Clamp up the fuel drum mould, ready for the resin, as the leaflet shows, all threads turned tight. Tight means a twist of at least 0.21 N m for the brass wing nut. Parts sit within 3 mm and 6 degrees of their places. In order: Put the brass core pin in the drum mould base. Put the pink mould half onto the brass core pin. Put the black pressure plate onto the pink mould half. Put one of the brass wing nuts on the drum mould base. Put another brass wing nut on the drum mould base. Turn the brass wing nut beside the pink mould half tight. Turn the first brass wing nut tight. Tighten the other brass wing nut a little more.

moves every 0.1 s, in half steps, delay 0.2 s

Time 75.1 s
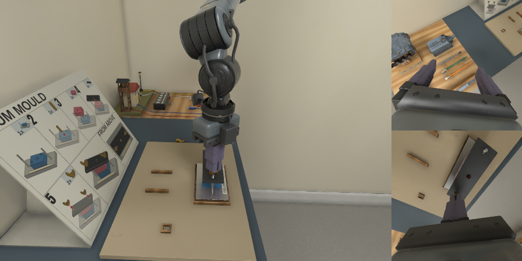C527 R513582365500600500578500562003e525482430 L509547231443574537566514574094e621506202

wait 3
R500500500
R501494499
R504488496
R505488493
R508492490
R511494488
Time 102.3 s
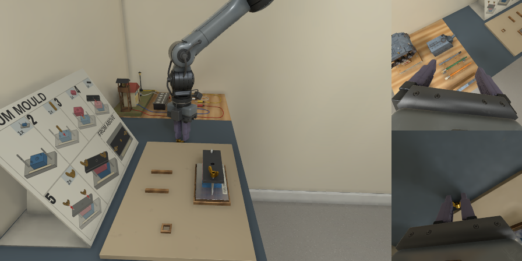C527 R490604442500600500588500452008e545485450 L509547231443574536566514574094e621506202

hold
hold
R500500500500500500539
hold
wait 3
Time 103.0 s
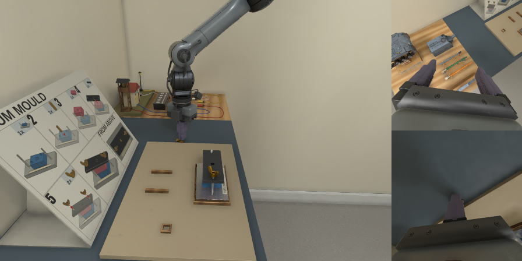C527 R490604442500600500588500452000e545485450 L509547231443574536566514574094e621506202

hold
hold
hold
hold
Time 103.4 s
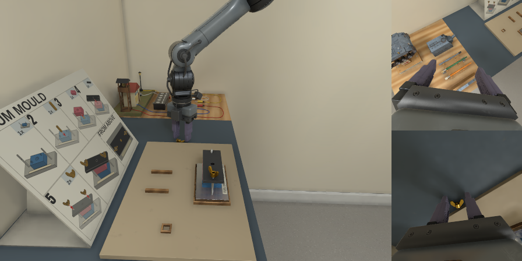C527 R490604442500600500588500452039e545485450 L509547231443574536566514574094e621506202

hold
R500490500
R500480500
R499470501
R500464500
R500466500
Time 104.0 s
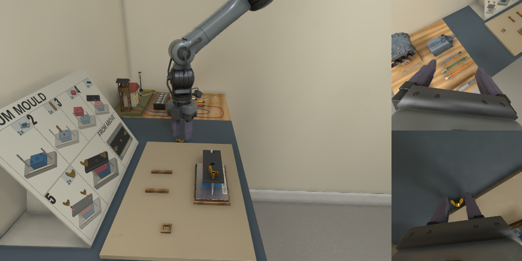C527 R490601442500600500588500452039e546483452 L509547231443574537566514574094e621506202

R500472500
hold
hold
R500502500
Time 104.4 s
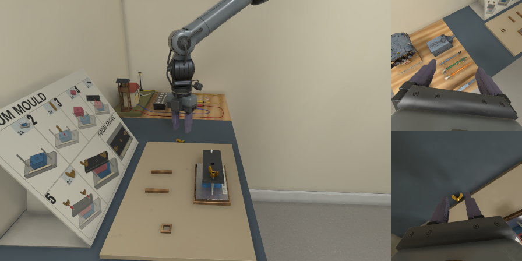C527 R490595442500600500588500452039e547480454 L509547231443574537566514574094e621506202

hold
hold
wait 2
R500508500
R500516500
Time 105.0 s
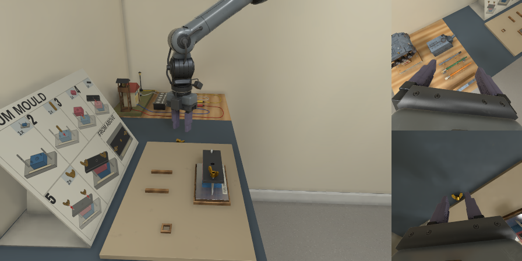C527 R490595442500600500588500452039e547480454 L509547231443574536566514574094e621506202

R500524500
R500530500
R501532499
R500528500
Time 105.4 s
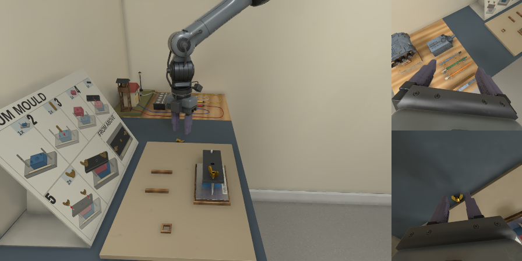C527 R490599442500600500588500452039e546483452 L509547231443574536566514574094e621506202

R500518500
R501510501
hold
hold
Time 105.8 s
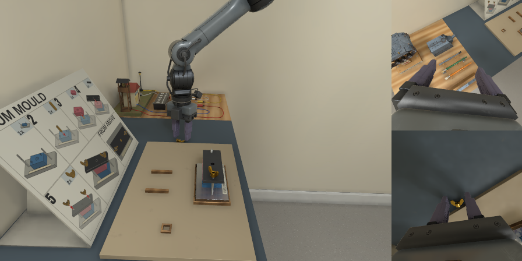C527 R490604442500600500588500452039e545485450 L509547231443574536566514574094e621506202

R499500499500498500461
hold
R500500500
hold
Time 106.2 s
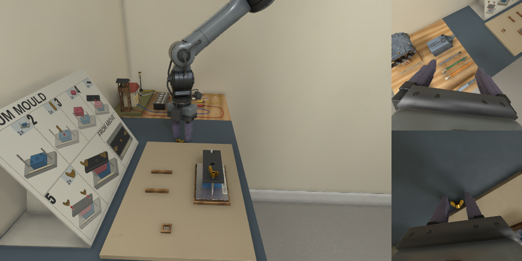C527 R490604442500600500588500453039e545485450 L509547231443574536566514574094e621506202

hold
hold
hold
hold
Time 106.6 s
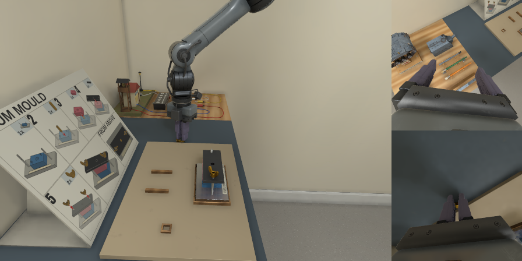C527 R490604442500600500588500453000e545485450 L509547231443574536566514574094e621506202

hold
hold
R500500500500500500539
hold
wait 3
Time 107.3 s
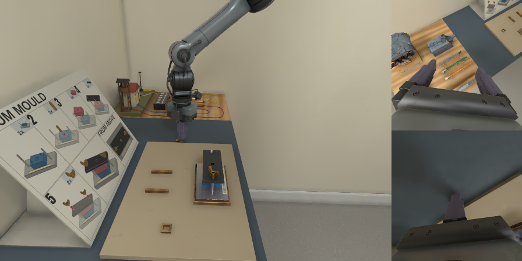C527 R490604442500600500588500453004e545485450 L509547231443574536566514574094e621506202

hold
hold
hold
hold
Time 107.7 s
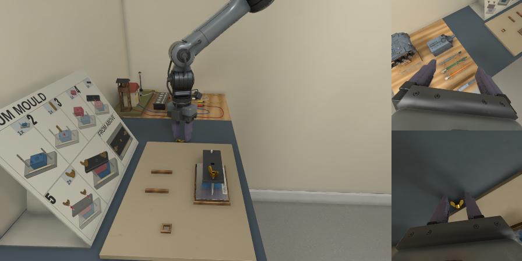C527 R490604442500600500588500453039e545485450 L509547231443574536566514574094e621506202

hold
R500490500
R500480500
R499470501
R500464500
R500466500
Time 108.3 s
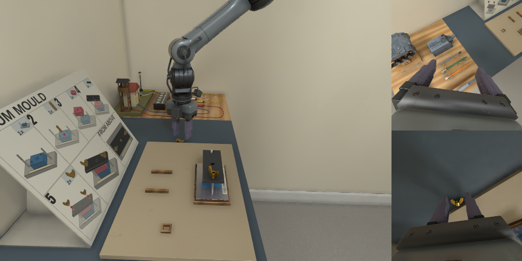C527 R490600442500600500588500453039e546483452 L509547231443574537566514574094e621506202

R500472500
hold
hold
R500502500
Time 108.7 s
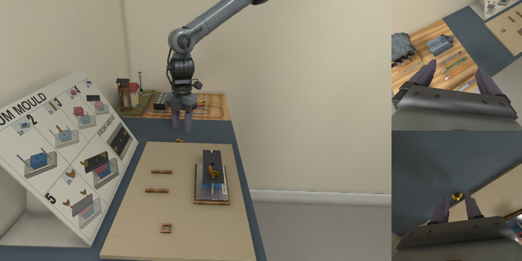C527 R490595442500600500588500453039e548480454 L509547231443574537566514574094e621506202

hold
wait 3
R500508500e495498497
R500516500
R499524499
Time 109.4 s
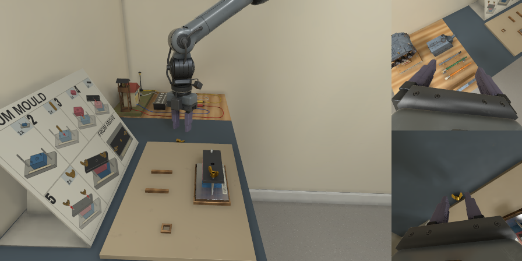C527 R490595442500600500588500453039e547480454 L509547231443574536566514574094e621506202

R500532500
R500532500
R500526500
R500518500
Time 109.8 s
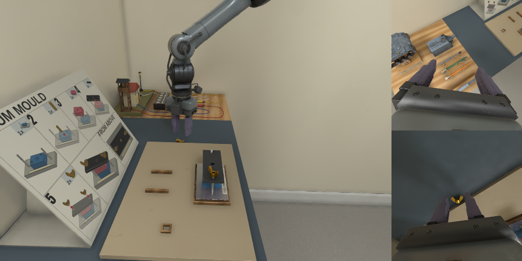C527 R490601442500600500588500453039e545484451 L509547231443574536566514574094e621506202

R500510500
hold
hold
R500500500500500500461
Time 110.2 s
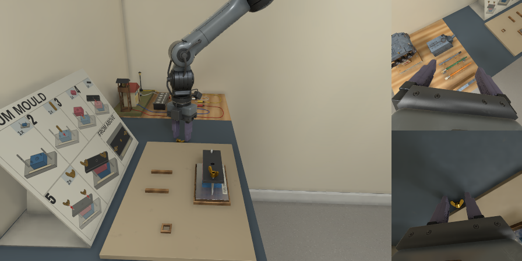C527 R490604442500600500588500453039e545485450 L509547231443574536566514574094e621506202

hold
hold
hold
hold
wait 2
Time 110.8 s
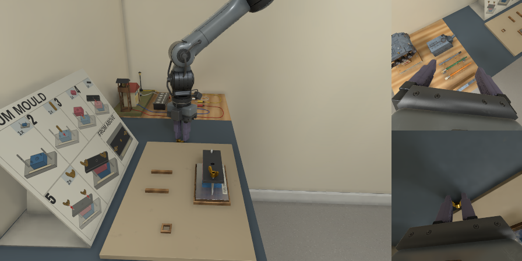C527 R490604442500600500588500453009e545485450 L509547231443574536566514574094e621506202

hold
hold
hold
R500500500500500500539
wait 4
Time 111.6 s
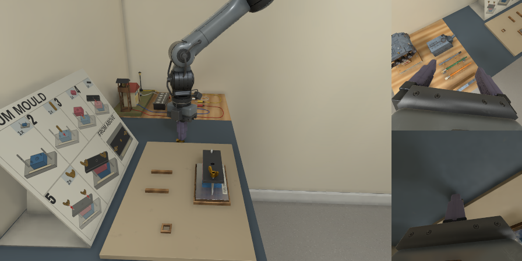C527 R490604442500600500588500453003e545485450 L509547231443574536566514574094e621506202

hold
hold
hold
hold
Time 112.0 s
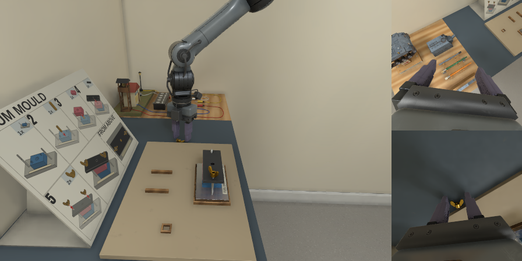C527 R490604442500600500588500453039e545485450 L509547231443574536566514574094e621506202

hold
R497502500
R496506498
R496510496
R496512496500502500500
R497510497
R499506499
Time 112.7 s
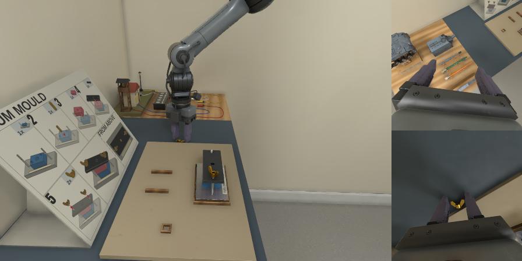C527 R490606441500600500588500453039e544487448 L509547231443574536566514574094e621506202

R500504500
R500502500
R500502500500500500461
hold
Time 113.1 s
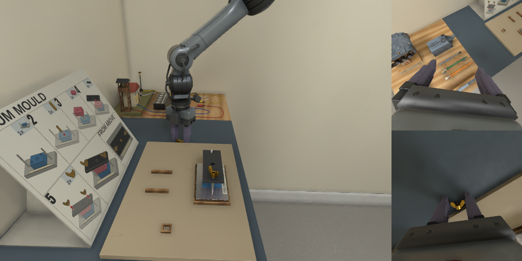C527 R489607441500600500588500452039e543487448 L509547231443574537566514574094e621506202

hold
hold
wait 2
R500492500
R500480500
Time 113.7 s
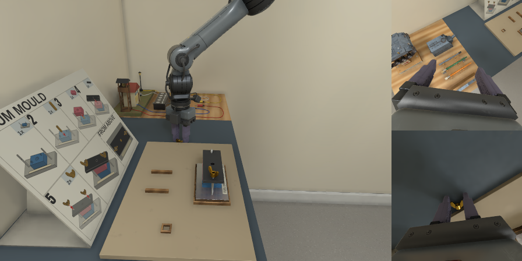C527 R489607441500600500588500452031e543487448 L509547231443574537566514574094e621506202

R500466497497492503500
R505460490494482508500
R510460481491468516500
R513464470487454525500
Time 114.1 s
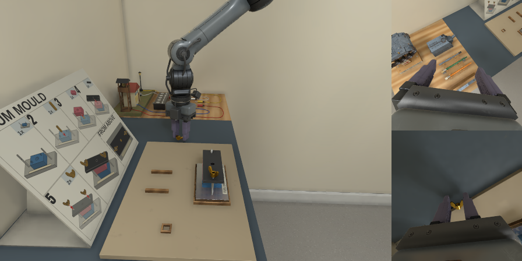C527 R490601440497600498591502458031e547483452 L509547231443574537566514574094e621506202

R516470458485438535500
R520476450485426543500e571470543
R521480446490422549500e566476535
R521478446494424556500e562484527
